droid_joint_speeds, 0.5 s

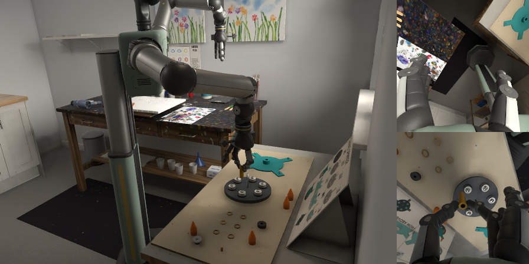R joints 75 70 -92 110 -77 -8 8, 428 -389 973, -3 3 -100, -51 86 4, 12, tips 0 -16 145, 23 82 143, 0 13 146, -23 81 144. L joints -8 134 17 114 -74 42 -140, 426 387 1310, 0 0 -100, 0 -100 0, 126, tips 0 76 145, 23 -74 147, 0 -74 147, -23 -74 147. Torso joints 879. Base. Camera 267 -1434 1491, 0 94 -33, 100 -2 -5

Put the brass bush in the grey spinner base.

[0.11, -0.46, -0.21, -0.12, 0.08, -0.03, 0.34, 1.00, 0.000, 0.000, 0.000, 0.000, -0.003, 0.003, 0.000, 0.000, 0.000, 0.000, 0.000, 0.000, 0.01, 0.00, 0.01, 0.01, 0.00, 0.00, 0.01, 0.00, 0.000, 0.000, 0.000, 0.000, 0.000, 0.000, 0.000, 0.000, 0.000, 0.000, 0.000, 0.000, -0.001, 0.000, 0.000, 0.000]
